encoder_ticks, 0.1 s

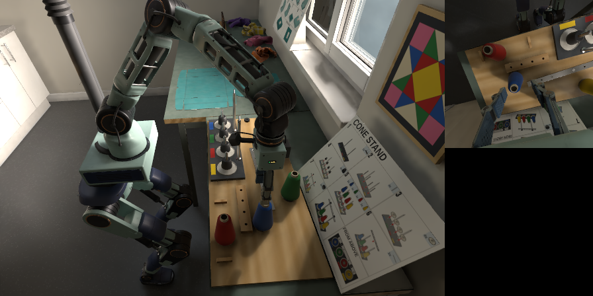R joints -4 34 -50 90 27 68 -51, 473 -265 172, -1 0 -100, 0 100 0, 64. Torso joints 276. Base. Camera 352 -696 727, 2 74 -67, 100 -6 -3
2005,2440,1484,3077,2355,2825,1467,64,276,0,0,2048

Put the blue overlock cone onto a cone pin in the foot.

2029,2459,1490,3049,2366,2831,1457,64,277,0,0,2048
